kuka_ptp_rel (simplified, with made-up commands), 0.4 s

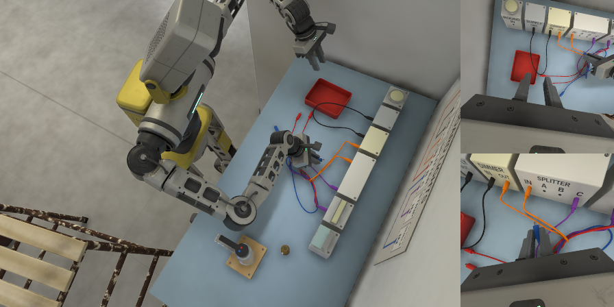R joints 72 9 -100 93 -144 67 77, 475 73 76, 54 20 -82, 36 -93 0, 11. L joints 71 90 -60 128 -94 75 24, 392 333 269, 43 -11 -90, -26 -97 0, 27. Torso joints 471. Base. Camera 525 -426 1274, -27 32 -91, 92 37 -14

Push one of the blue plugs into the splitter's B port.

R: PTP_REL {A1 -0.33, A2 -4.59, A3 1.78, A4 -8.62, A5 0.39, A6 7.20, A7 9.62}
R: GRIP(0.0)
